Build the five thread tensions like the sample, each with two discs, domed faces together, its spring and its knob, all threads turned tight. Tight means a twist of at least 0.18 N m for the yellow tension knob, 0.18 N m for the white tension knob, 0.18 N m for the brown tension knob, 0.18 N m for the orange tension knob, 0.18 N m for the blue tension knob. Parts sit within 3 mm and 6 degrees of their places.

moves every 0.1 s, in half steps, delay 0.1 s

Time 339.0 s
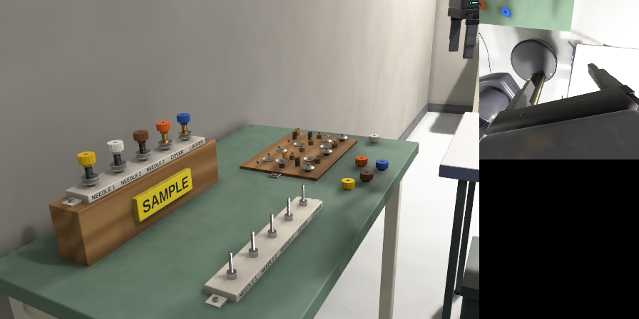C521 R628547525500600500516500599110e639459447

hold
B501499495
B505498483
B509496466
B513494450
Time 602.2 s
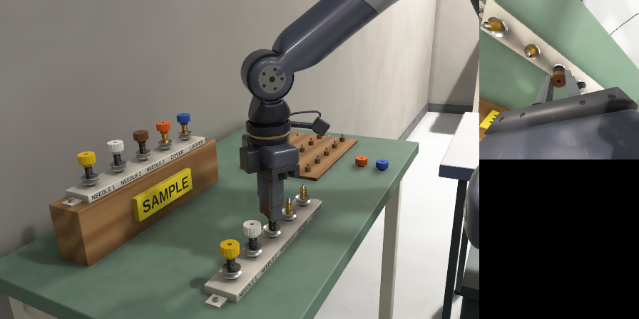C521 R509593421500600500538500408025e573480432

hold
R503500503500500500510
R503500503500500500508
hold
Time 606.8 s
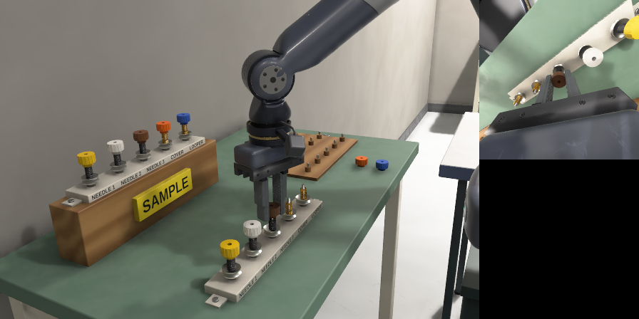C521 R510594421500600500423500437025e573480432

R501498501500610500500
R501498501500612500500
R501498501500614500500
R501498501499612501500
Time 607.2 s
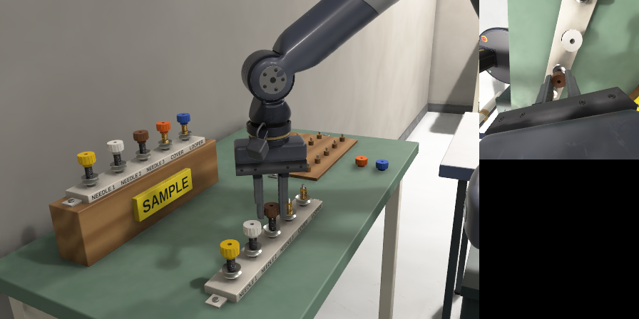C521 R510594422500600500400500507025e573480432

R501498501499612501500
R501498501499612501500
R500498500500614500500
R500498500500614500500
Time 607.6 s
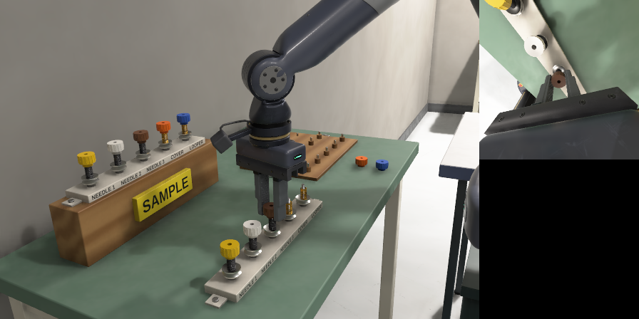C521 R510594421500600500438500579025e573480432

R500498500499614501500
R500498503499614501500
R500498503499612501500
R500498503499612501500
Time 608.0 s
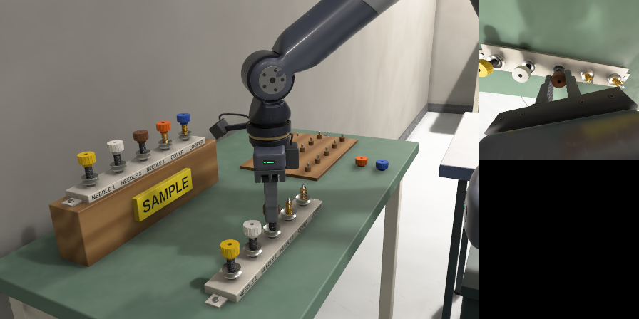C521 R510594421501600500518500598025e573480432

R500498503499612501500
R500498503500612503500
R500498503500612503500
R500498503499612501500
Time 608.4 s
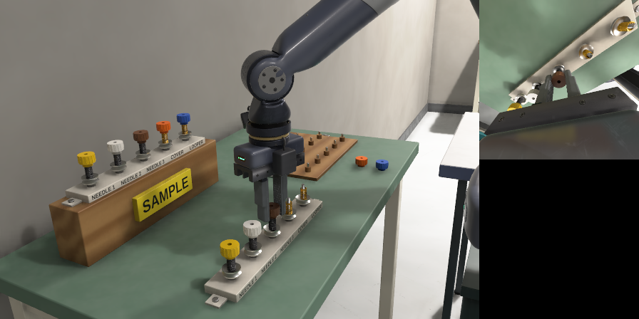C521 R510594421501600500585500553025e573480432

R500498503499612501500
R500498503500612500500
R500498503500614500500
R502498504500614500500
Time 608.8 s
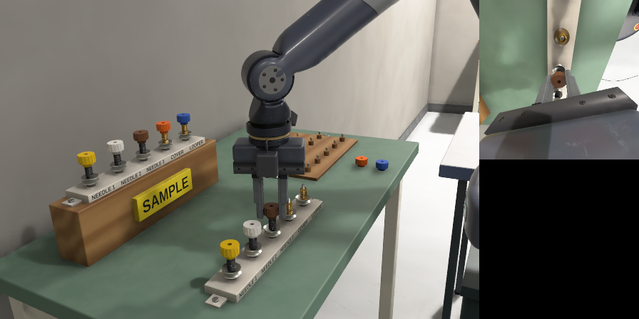C521 R510594421500600500596500473025e573480432

R502498504500612500500
R503498503500606500500
R503498503500566500500
R503498503500524500500
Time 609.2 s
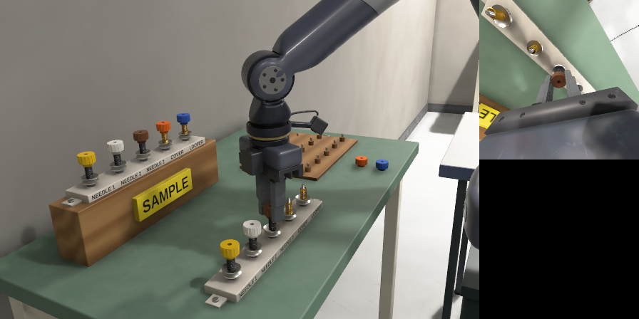C521 R509594421500600500546500411025e573480432

hold
hold
R503498503500498500510
R503498503500498500508
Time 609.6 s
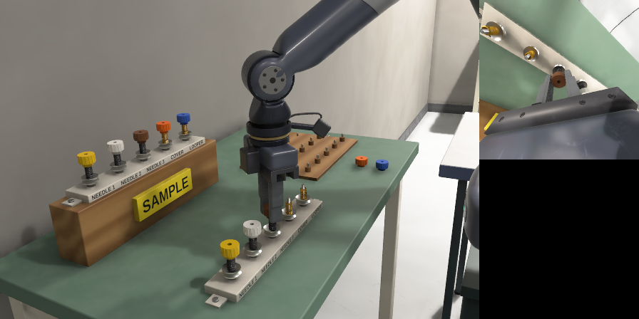C521 R509594421500600500536500407025e573480432

hold
hold
R503498500500492500500
R503498500500454500500
